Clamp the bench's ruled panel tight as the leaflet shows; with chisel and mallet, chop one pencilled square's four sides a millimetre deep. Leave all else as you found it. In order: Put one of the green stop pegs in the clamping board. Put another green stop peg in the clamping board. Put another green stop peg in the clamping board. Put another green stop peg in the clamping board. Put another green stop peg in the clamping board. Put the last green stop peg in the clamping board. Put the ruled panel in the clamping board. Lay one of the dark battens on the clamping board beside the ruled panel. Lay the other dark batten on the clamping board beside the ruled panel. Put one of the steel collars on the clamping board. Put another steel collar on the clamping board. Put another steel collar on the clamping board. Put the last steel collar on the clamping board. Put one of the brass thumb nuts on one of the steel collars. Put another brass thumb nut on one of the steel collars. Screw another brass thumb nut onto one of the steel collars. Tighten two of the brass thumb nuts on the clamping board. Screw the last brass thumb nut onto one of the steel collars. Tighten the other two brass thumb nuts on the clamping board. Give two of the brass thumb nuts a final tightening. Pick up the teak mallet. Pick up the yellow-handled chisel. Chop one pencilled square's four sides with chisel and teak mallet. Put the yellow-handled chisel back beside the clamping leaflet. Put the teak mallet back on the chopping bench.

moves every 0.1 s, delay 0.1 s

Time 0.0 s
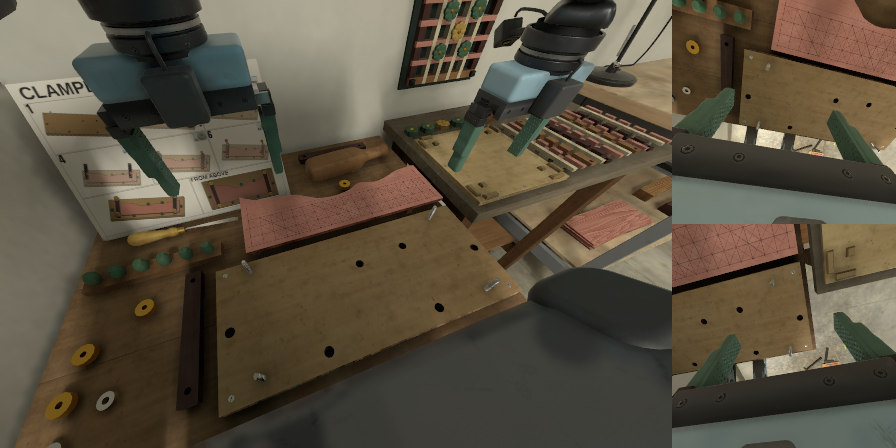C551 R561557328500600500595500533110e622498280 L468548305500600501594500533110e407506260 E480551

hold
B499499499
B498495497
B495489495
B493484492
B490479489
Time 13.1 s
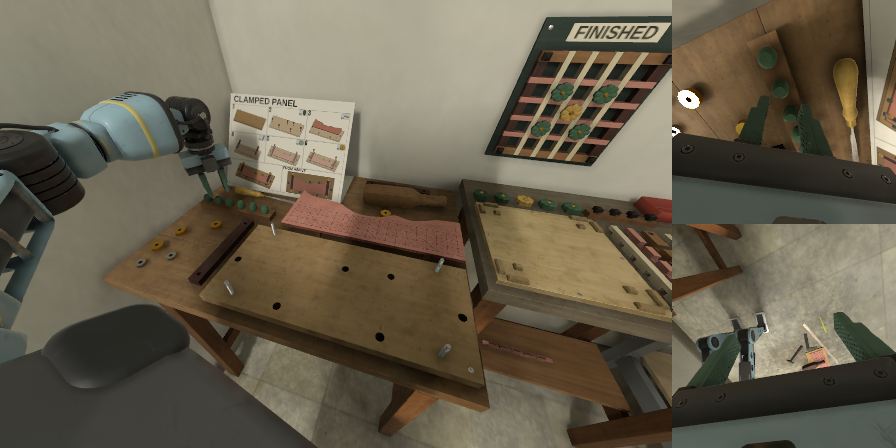C541 R617574235500600500588500452110e627539161 L414596394500600500577500564035e395540319 E529541

hold
hold
L496506500
L492513500499500500500
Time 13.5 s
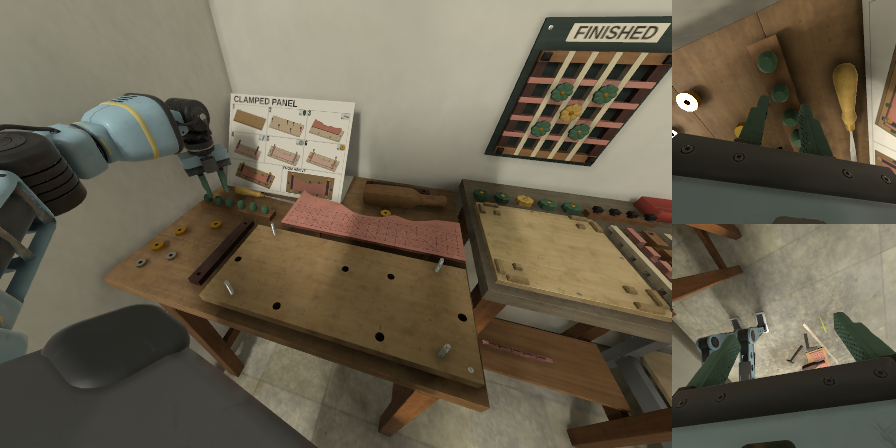C541 R617574235500600500588500452110e627539161 L413597394500600501577499564035e395541319 E529541

L494517500
L499515500
L500509500
L500503500
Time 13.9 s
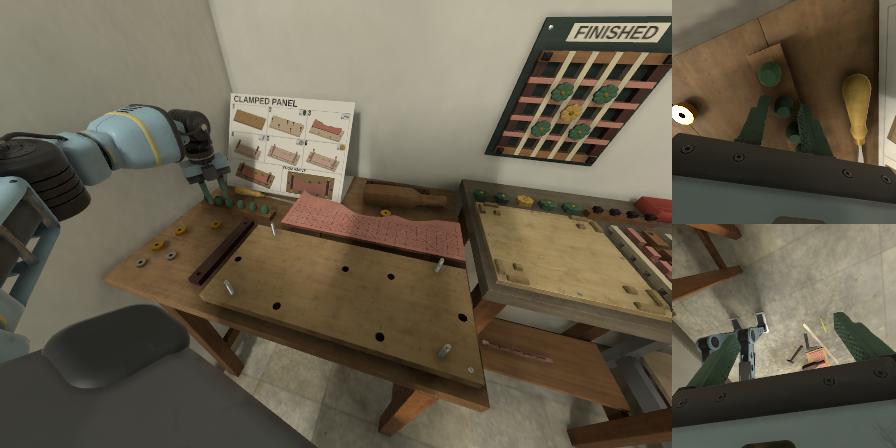C541 R617574235500600500588500452110e627539161 L411603394500600500577500564035e395543319 E529541

hold
L500500500500500500466
L500500500
hold
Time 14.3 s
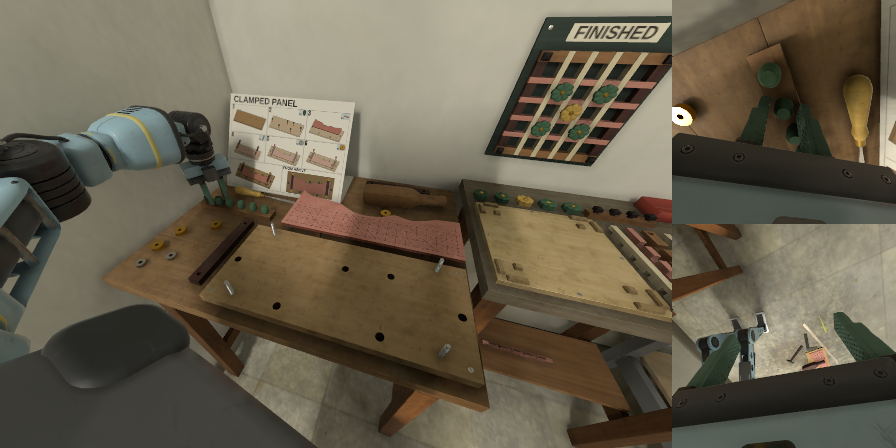C541 R617574235500600500588500452110e627539161 L411603394500600500577500564022e395544319 E529541

hold
hold
hold
L500485500
L501470499
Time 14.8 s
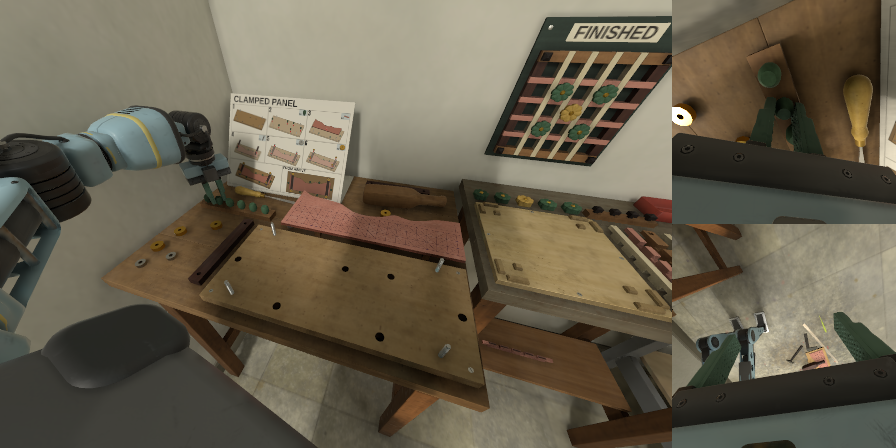C542 R617574235500600500588500452110e628539161 L411601394500600500577500564020e395543319 E529541

L505462492
L510464484
L516477472
L522492461
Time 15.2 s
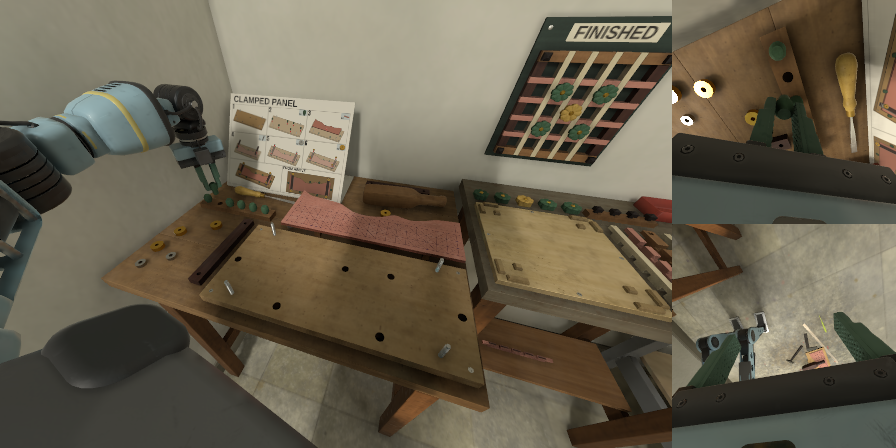C541 R617574235500600500588500452110e627539161 L415587389500600500577500564020e392539317 E529541

L525500455
L526500453
L526500453
L527501454
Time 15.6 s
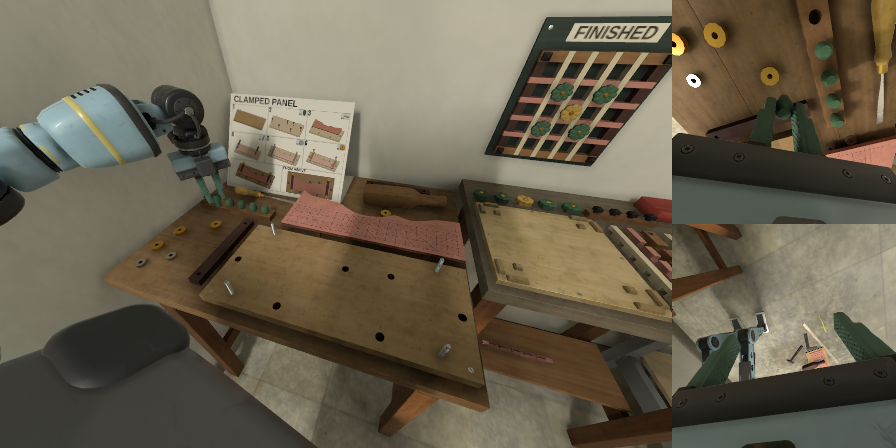C541 R617574235500600500588500452110e628540161 L425587370500600501577500564020e382541308 E529541

L527501454
L527501453
Re499500500 L526506454e494500493
L524513457e496500495
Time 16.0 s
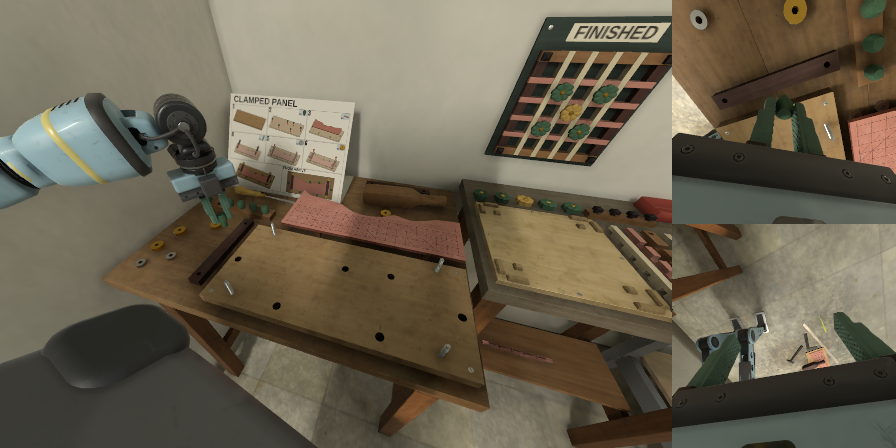C541 R617574235500600500588500452110e627539161 L437588348499600501577500564020e376542303 E529541

L517520469
L509525483
L504518494
L501507498
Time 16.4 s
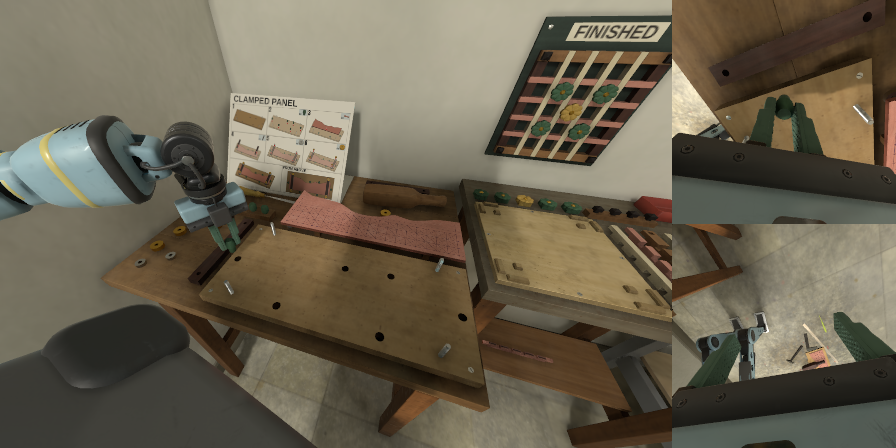C541 R617574235500600500588500452110e627539161 L442596339500600500576500565020e375543302 E529541

hold
L500500500
hold
hold
L504503496
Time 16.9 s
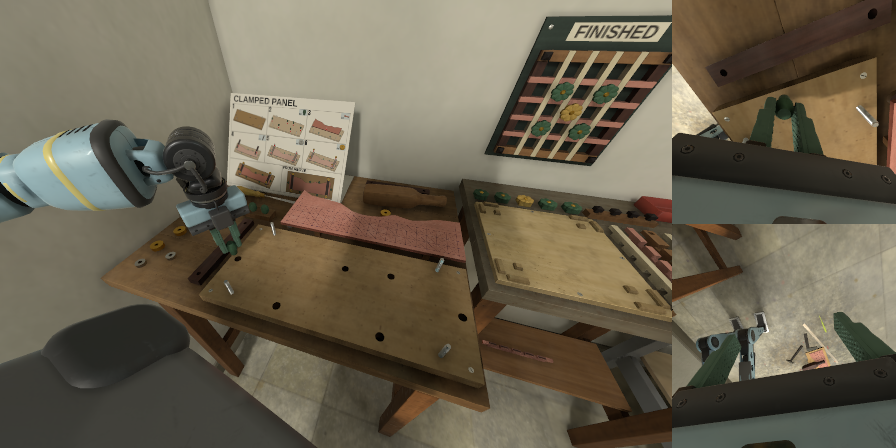C541 R617574235500600500588500452110e627539161 L442596339500600500576500564020e375543302 E529541

L506507493
L505507495
L502506499
L500508500
